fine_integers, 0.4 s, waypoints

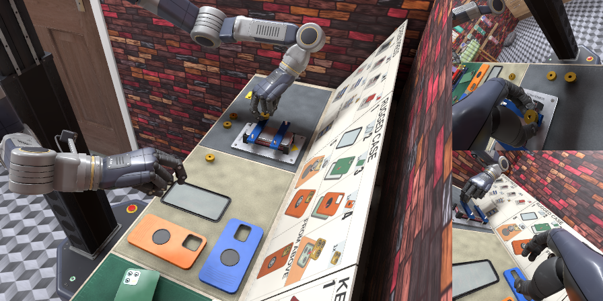R 437 -139 143, 39 35 -85, 63 57 53, 37, tips 15 20 125, 24 73 125, 6 73 125, -10 40 66, -21 39 59. L 497 265 69, 0 0 -100, 66 75 0, 18, tips 14 -30 124, 23 -63 125, 6 -63 125, -10 -43 56, -22 -41 51. Base. Camera 755 -508 635, -34 67 -66, 91 42 -3
43661,-13945,14257,11551,25761,7351,3743,1517,2024,12472,2365,7271,12524,602,7264,12517,-969,4010,6635,-2096,3873,5941,49672,26478,6853,11081,29382,-63,1791,1431,-3007,12364,2327,-6302,12506,645,-6295,12464,-1007,-4272,5614,-2160,-4138,5085,0,0,0

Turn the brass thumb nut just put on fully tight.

43661,-13940,14257,11556,25767,7358,3715,1532,2030,12473,2364,7275,12522,600,7269,12513,-977,4093,6604,-2068,3875,5941,49625,26480,6834,2216,31366,33,519,1394,-2902,12361,2339,-6408,12506,652,-6410,12458,-1020,-4299,5597,-2089,-4057,5154,-2,3,-2
